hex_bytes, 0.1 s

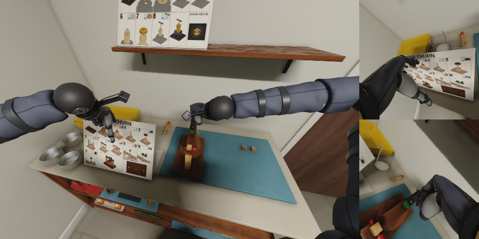R 66 361 430, -6 97 22, -30 -23 93, 0, tips 21 44 80, 18 47 124, 7 44 74, -10 40 66, -22 39 60. L -270 332 349, 0 100 0, 41 0 -91, 96, tips 15 13 123, 24 -106 124, 6 -106 125, -10 -40 66, -21 -39 59. Base. Camera 649, 0 63 78, 100 0 0

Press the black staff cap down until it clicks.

800800800800800800FFF800800800800800800800800800800800800800800800800800800800800800000800800800800800800800800800800800800800800800800800800
